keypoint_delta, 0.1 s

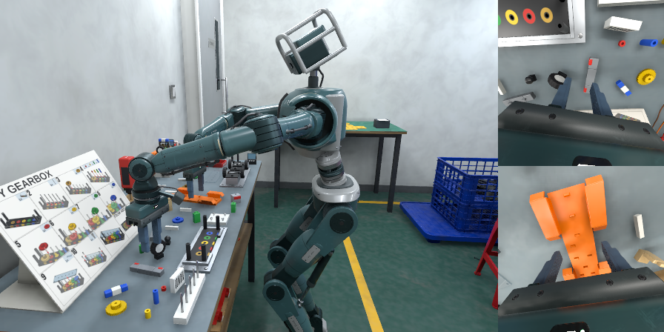R -219 459 1237, 0 100 0, -33 0 -94, 75. L -259 424 757, -1 100 0, -39 0 -92, 36. Base. Camera 1298, 0 27 96, 100 1 0

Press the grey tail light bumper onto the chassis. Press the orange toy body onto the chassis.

R500500500 L487525480505500496495500499 B500500500
